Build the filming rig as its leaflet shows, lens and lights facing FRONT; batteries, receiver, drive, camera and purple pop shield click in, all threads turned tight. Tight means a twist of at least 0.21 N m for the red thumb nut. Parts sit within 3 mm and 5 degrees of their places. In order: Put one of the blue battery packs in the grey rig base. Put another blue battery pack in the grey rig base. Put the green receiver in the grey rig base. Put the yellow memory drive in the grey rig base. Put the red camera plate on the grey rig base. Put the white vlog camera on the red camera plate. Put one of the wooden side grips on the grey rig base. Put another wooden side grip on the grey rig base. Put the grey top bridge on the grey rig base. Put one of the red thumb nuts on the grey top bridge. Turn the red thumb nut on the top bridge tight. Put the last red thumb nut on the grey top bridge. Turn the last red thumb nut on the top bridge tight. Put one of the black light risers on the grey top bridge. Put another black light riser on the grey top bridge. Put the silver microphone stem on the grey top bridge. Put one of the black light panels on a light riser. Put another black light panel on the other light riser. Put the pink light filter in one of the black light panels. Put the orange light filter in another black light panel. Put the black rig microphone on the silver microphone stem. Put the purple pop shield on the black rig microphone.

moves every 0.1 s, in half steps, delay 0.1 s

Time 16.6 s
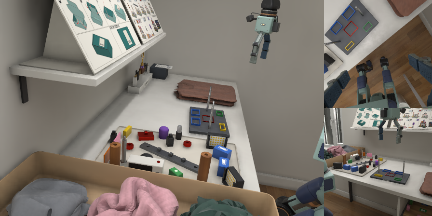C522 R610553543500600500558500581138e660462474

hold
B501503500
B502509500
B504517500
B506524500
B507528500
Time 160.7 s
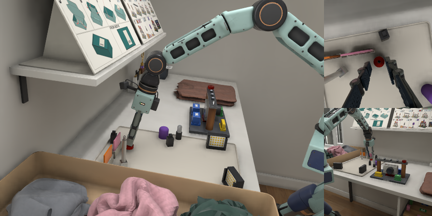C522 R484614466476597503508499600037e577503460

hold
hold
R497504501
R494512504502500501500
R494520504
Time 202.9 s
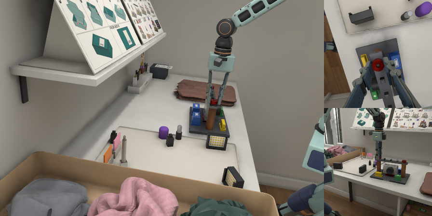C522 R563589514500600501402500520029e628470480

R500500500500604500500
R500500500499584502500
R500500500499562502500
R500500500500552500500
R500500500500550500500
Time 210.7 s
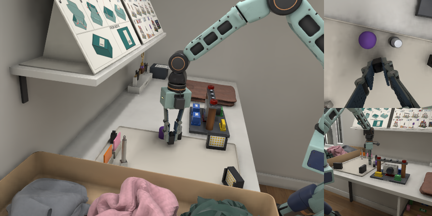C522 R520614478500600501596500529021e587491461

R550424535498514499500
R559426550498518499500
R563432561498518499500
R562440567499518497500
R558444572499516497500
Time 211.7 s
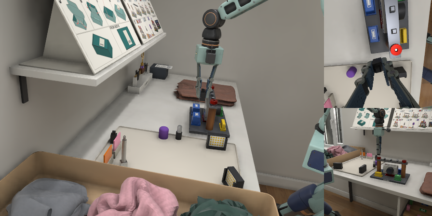C522 R551581512500600500600500499021e614471467

R563488570503514499500
R549506552503510499500
R530518531500506500500
R514516513
hold
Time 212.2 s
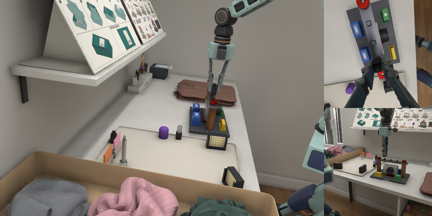C522 R564581526500600500599500489021e619470471

R498500499503500499500
R498500499
hold
hold
R501504498
R499510497499502502500
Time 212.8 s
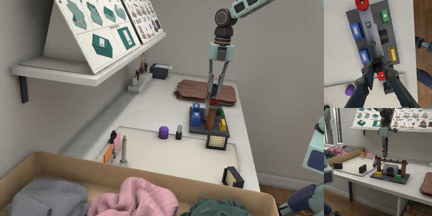C522 R564581526501600501599500489021e619470470

R499512497
R501512498
R501512498
R500510500
R500510500
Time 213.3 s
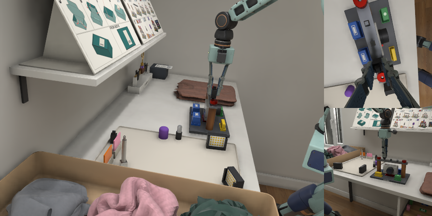C522 R564584526500600501599500489021e618470471

R500510500
R500510500
R500510500
hold
R500502500
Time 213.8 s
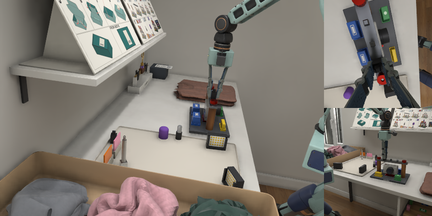C522 R564587526500600501599500489021e617471472

hold
hold
R500502500500500500510
hold
hold
hold
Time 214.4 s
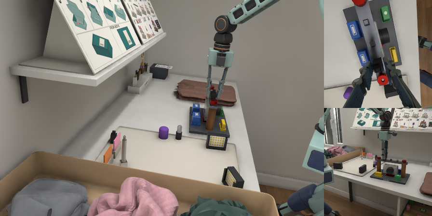C522 R564587526500600501599500489031e617471472

R500486500
R500464500
R495446498503498499500
R488440492503492499500
R469454482504482500500
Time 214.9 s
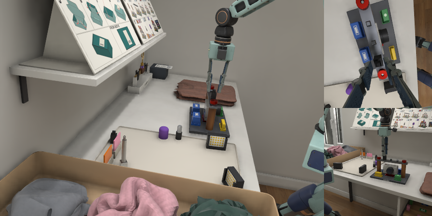C522 R564579525500600502600500490031e619470470

R446478469509468500500
R423498457513456499500
R414512453513452501500
R412522452512452503500
R412528452513452506500
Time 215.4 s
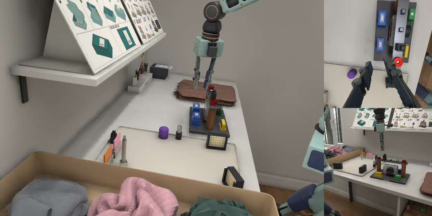C522 R546576515497599511597500526031e616470465

R413532450513452506500
R412532452512452508500
R410534451511452509500
R412534452510452511500
R414534453509452510500
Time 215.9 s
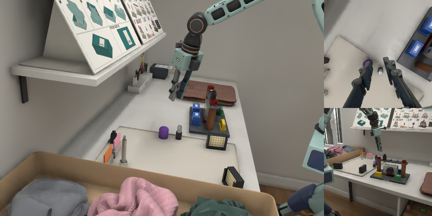C522 R521585501485597518575499566031e606475463

R410532451509452510500
R412532452508452512500
R412532452505452513500
R413532455504452515500
R412532452504452515500
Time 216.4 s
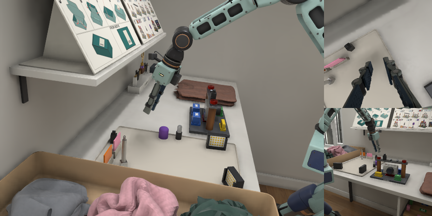C522 R496594488468594514537499593031e595483464

R414532453502452514500
R417532456501454513500
R429532464499462513500
R447530476500476509500
R470520489499488506500
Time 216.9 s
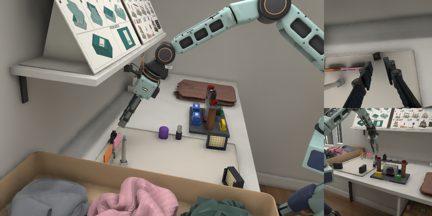C522 R475603475455589499497499600031e584497472

R489508495
hold
hold
R499500502500500500500
hold
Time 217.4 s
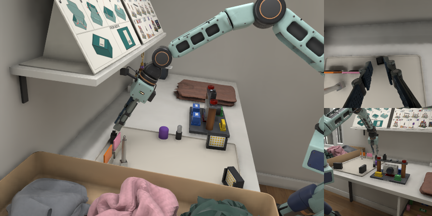C522 R472605474453588498494500600031e582501474

hold
R496506505500502500500
R490514507
R487526505500502500500
R484532502
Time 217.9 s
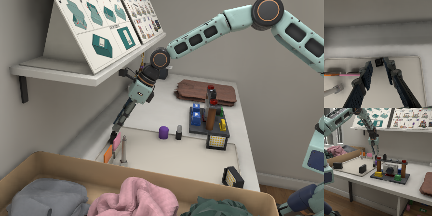C522 R471607475453588498495500600031e581503474

R480534500
R481536498
R483534499
R485528500
R491516500
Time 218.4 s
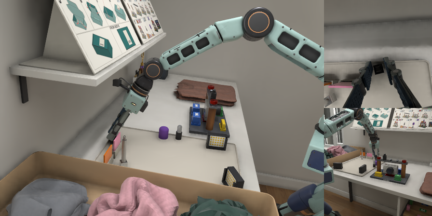C522 R466616475453588498495500600031e576512473

hold
hold
hold
R500500500500500500479
hold
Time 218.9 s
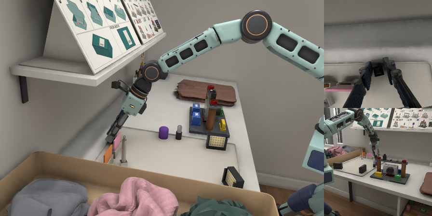C522 R465618475453588498495499600031e575514473

hold
hold
hold
hold
R502496501
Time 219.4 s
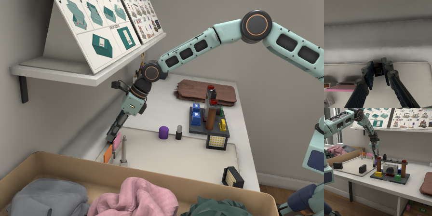C522 R465618475453588498495499600021e575514473

R509484509
R520470520499502502500
R543466537499504502500
R562468552500506504500
R573472561500508504500
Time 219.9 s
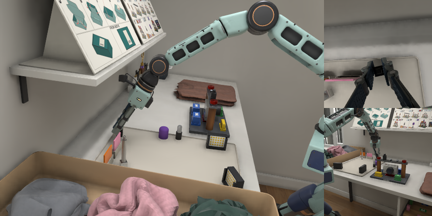C522 R472612481452587499498499600021e579507476

R577474563499506502500
R577474563500504500500
R578474561500504500500
R579472559499504497500
R577472558499504497500
